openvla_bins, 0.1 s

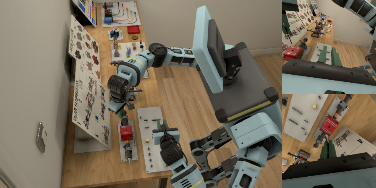R -99 102 1241, 0 69 73, -57 60 -56, 2. L 95 135 1189, -13 -50 85, 99 -9 10, 16. Base. Camera 1147, 0 -68 -73

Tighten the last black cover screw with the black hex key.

130 130 125 128 101 99 0 128 128 128 128 128 128 37 128 128 128
